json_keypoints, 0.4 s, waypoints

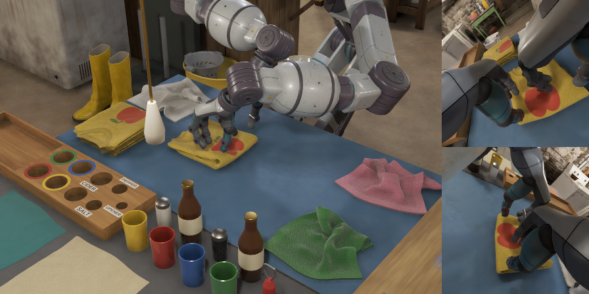R 702 345 869, 0 -1 -100, 98 -20 0, 37, tips 21 29 153, 30 87 155, 6 87 154. L 813 362 868, 0 1 -100, -28 96 1, 36, tips 21 -30 153, 30 -86 154, 6 -87 155. Base. Camera 1669 1528 1805, -50 -67 -55, -79 61 -3
{"right": {"points": [702.3, 345.2, 989.4, 674.5, 350.2, 869.4, 730.5, 338.9, 869.5], "thumb": [21.2, 29.2, 153.1], "index": [29.6, 86.6, 154.8], "middle": [6.0, 86.7, 154.3]}, "left": {"points": [813.8, 360.8, 987.8, 805.4, 388.8, 868.1, 821.1, 335.3, 867.5], "thumb": [21.5, -30.2, 153.0], "index": [29.7, -85.9, 154.1], "middle": [5.8, -86.8, 154.7]}, "base": [0.0, 0.0, 0.000]}

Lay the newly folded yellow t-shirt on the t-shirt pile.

{"right": {"points": [703.7, 348.2, 987.2, 676.4, 354.4, 867.2, 731.2, 340.6, 867.3], "thumb": [21.2, 30.4, 153.1], "index": [29.6, 85.9, 154.8], "middle": [6.0, 86.6, 154.9]}, "left": {"points": [813.1, 364.1, 986.1, 804.7, 392.2, 866.3, 820.8, 337.7, 865.9], "thumb": [21.4, -29.2, 152.6], "index": [29.7, -86.5, 154.2], "middle": [5.8, -86.7, 154.3]}}
